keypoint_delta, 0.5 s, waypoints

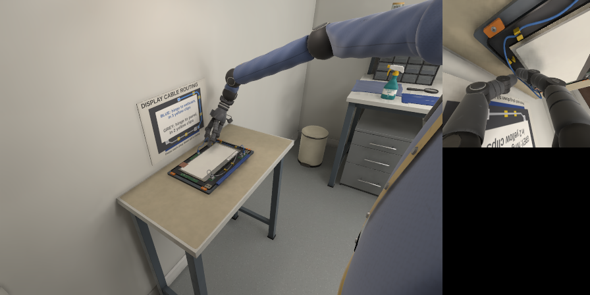R -102 595 1054, -48 79 -37, 39 -18 -90, 30, tips 0 -9 175, 15 8 176, -15 78 178. Base. Camera 1468, -3 52 85, 100 5 0

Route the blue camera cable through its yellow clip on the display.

R505507506497491480496488490t500502500i500498499m500500500 B500500500
